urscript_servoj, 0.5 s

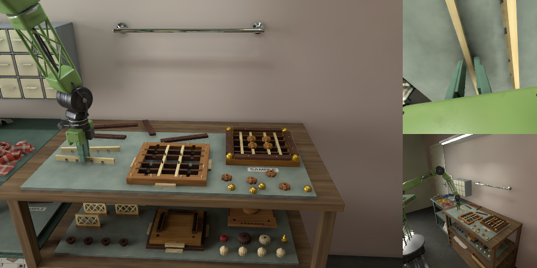R joints -5 63 96 1 21 -118, 899 80 17, 0 1 -100, 85 53 0, 19. Torso joints 816. Base. Camera 352 -942 625, 69 59 -42, 64 -76 -1
servoj([-0.0932, 1.0948, 1.6773, 0.0229, 0.3728, -2.0604])
rq_move(207)
set_torso([0.816])
set_base([0.000, 0.000, 0.0000])

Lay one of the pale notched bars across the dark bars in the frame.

servoj([-0.0938, 1.1036, 1.6760, 0.0241, 0.3654, -2.0612])
rq_move(254)
